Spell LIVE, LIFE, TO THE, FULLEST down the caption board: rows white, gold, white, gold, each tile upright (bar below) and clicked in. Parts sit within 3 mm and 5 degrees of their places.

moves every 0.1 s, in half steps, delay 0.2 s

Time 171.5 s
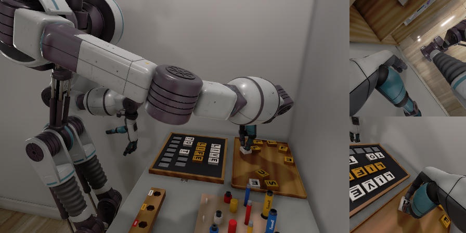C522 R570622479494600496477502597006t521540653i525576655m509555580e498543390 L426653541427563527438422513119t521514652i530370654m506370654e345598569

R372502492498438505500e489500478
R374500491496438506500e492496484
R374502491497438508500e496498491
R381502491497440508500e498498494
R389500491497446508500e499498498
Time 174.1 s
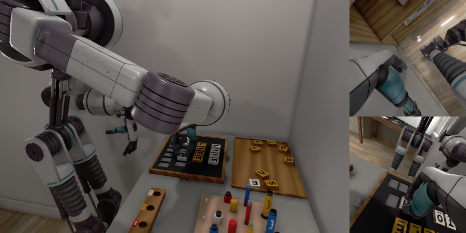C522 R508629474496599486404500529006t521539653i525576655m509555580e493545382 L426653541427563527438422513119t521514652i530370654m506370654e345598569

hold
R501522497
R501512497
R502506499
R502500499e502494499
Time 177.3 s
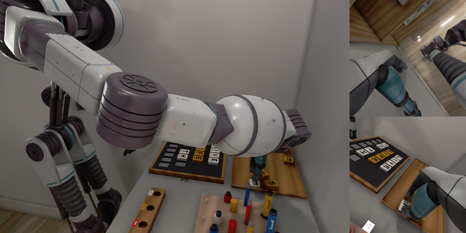C522 R570625432489599501513500599013t521534653i523582655m509555593e479541359 L427653541427563527438422513119t521514652i530370654m506370654e345598569

R502504499
hold
hold
hold
hold
R494506507
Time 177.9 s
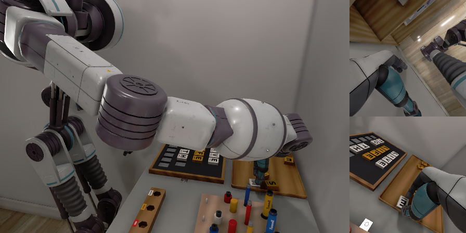C522 R572627431490599501517501599013t521534653i523582655m509555593e479543359 L426653541427563527438422513119t521514652i530370654m506370654e345598569

R492512512
R492516512498500501500
R498514505
R501512502
R500512500
hold
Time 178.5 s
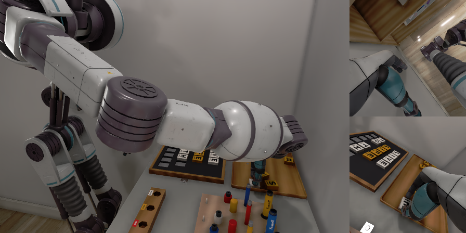C522 R570630433489599500517502599013t521534653i523582655m509555593e479544360 L426653541427563527438422513119t521514652i530370654m506370654e345598569

hold
Rt500505499i500496499m500500499
Rt501510498i501490498m500499496
Rt501516496i502485496
Rt501514496i502486496m500500496
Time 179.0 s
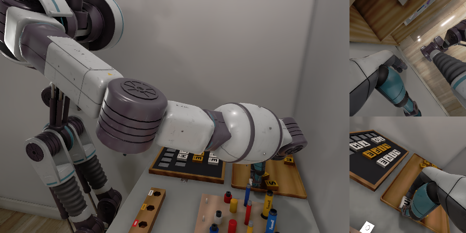C522 R570631433489599500517502599011t521536653i523580654m509555592e479545360 L426653541427563527438422513119t521514652i530370654m506370654e345598569

Rm500500496
Rm500500496
Rm500500496
Rm500500496
hold
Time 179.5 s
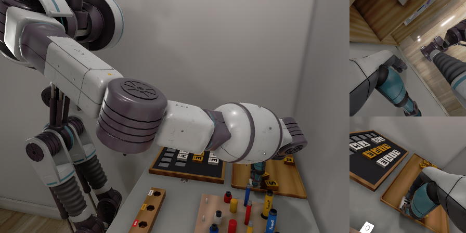C522 R570631433490599500517501599006t521539652i524577654m509554585e479545360 L426653541427563527438422513119t521514652i530370654m506370654e345598569

R500502500m500500496
R500496500
R500486500
R502474499m500502498
R498468501
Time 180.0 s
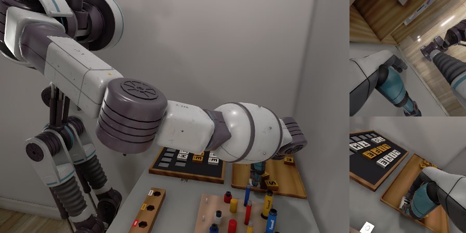C522 R570631433489599500517501599006t521539652i524577654m509554580e479545360 L426653541427563527438422513119t521514652i530370654m506370654e345598569

R485472506500492500500e499482492
R469480514500480500500e500484494
R448486527499464498500e500492496
R425490540499450498500e501498497
R407492547500438500500e503498503
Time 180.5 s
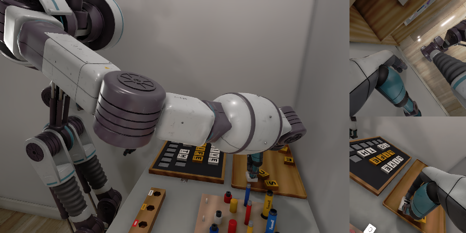C522 R566624435490600499507502600007t521539652i524577654m509556578e478541358 L426653541427563527438422513119t521514652i530370654m506370654e345598569

R395494551499432503500e509498512
R390500553497428503500e515498518
R391502555497426503500e522500524
R391500555498426505500e527500530
R390500553496428506500e529500536
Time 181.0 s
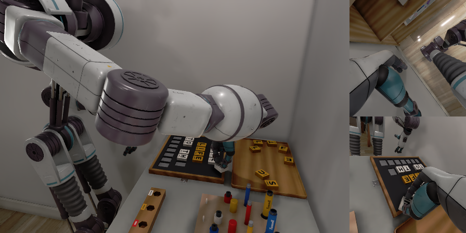C522 R539623448494600493449503586007t521539652i524577654m509556578e479540359 L426653541427563527438422513119t521514652i530370654m506370654e345598569

R397502551496434506500e531500542
R409502546497440508500e532504543
R428504536497452508500e529506540
R444508526496464506500e522506534
R463508516498476505500
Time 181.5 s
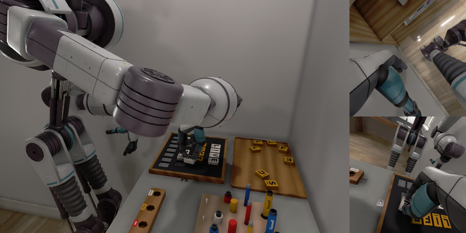C522 R513623460496599487409502541007t521539652i524577654m509556578e486540367 L426653541427563527438422513119t521514652i530370654m506370654e345598569

R478510511499486503500
R491514505
R499512503
R500508500501500502500
hold
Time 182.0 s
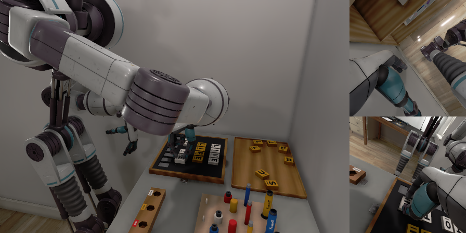C522 R506626464496599485404500526007t521539652i524577654m509556578e489542373 L426653541427563527438422513119t521514652i530370654m506370654e345598569

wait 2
R500502500
R502504499500498500500
R502508499
R500510500
R500510500
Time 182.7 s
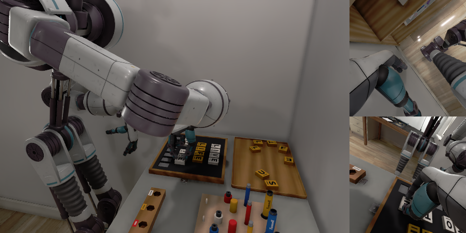C522 R506627463496599485403500526007t521539652i524577654m509556578e489543373 L426653541427563527438422513119t521514652i530370654m506370654e345598569

R500510500
R500514500
R500518500
R500524500
R500528500
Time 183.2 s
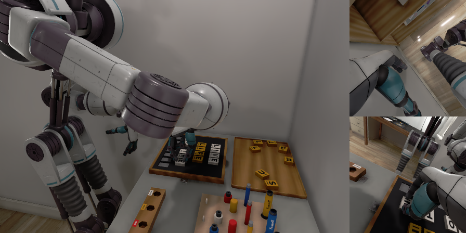C522 R506629464496599485403500526007t521539652i524577654m509556578e489544374 L426653541427563527438422513119t521514652i530370654m506370654e345598569

R501530497
hold
R501520497
R501510497
R504502499e504494499
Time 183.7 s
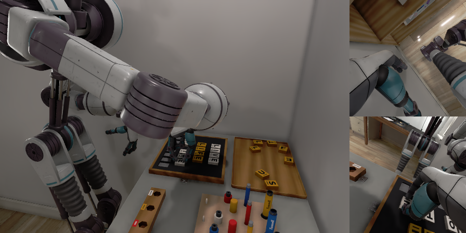C522 R506629464496599485403500525008t522538652i524576654m509556578e489545374 L426653541427563527438422513119t521514652i530370654m506370654e345598569

R502498499
R502496499
hold
hold
hold
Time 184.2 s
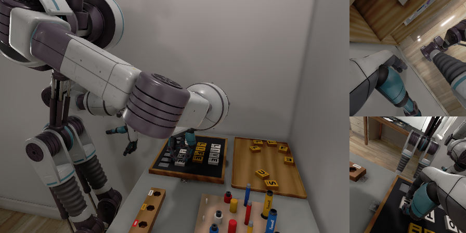C522 R506629463496599485403500525007t521539652i524577654m509556578e490544374 L426653541427563527438422513119t521514652i530370654m506370654e345598569

R500498500t501511497i502489497m500499501
R500500500t501504499i501496499m500498504
Rt500496501i499503500m500500508
R500498500t500493501i499506500m500501510
R500492500t500492501i499506501m500500509
R500484500t500498501i500501501
R514482503499508498500m499499504
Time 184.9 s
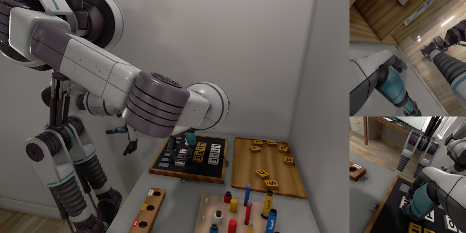C522 R506629463496599485403500526011t521537653i523580654m509555586e489544374 L427653541427563527438422513119t521514652i530370654m506370654e345598569

R533482507499516498500t500502500
R559486514500528496500m500500501
R583490519500540494500e508494510
R604496524501552491500e510494515
R618498527501558491500e512498519
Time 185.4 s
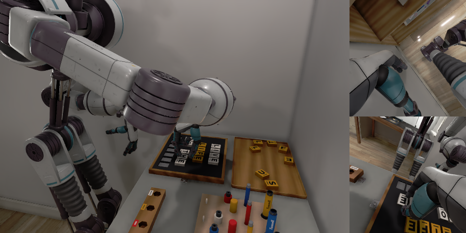C522 R513624465496599485407502537013t522535653i523582655m508554593e490542374 L426653541427563527438422513119t521514652i530370654m506370654e345598569

R622500528502560489500e513502523
R623502530502560489500e514504525
R622498528502562489500e515502527
R622500528502562489500e516502530
R624500527502562489500e517500534
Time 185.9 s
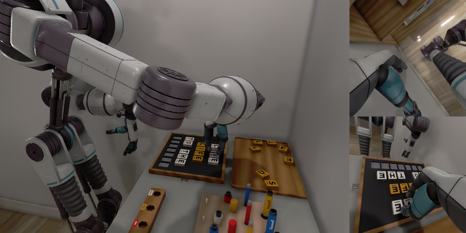C522 R544624472496599487438508578012t522535653i523581655m509554593e494542380 L427653541427563527438422513119t521514652i530370654m506370654e345598569

R623500530502562489500e518500540
R623502530502562489500e520498546
R623500530502560489500e522496551
R623502530500560489500e524496557
R622502528500560489500e525492563
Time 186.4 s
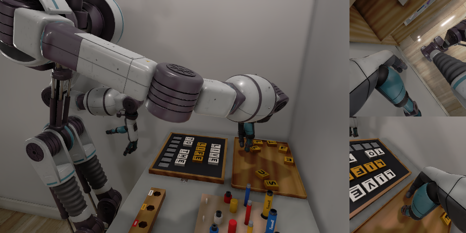C522 R576623480497599490491510599012t522535653i523581655m509554593e499542392 L427653541427563527438422513119t521514652i530370654m506370654e345598569

R613502527503556490500e522490567
R602500525503552490500
R581508520501542491500
R561512515499530492500
R540516508500520494500
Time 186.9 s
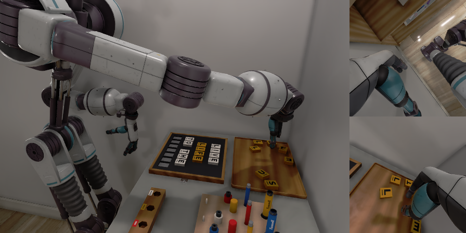C522 R607624488497600492543508590012t522535653i523581655m509554593e506540411 L427653541427563527438422513119t521514652i530370654m506370654e345598569

R523516504500512496500
R511512500
R504504500499502498500
hold
hold
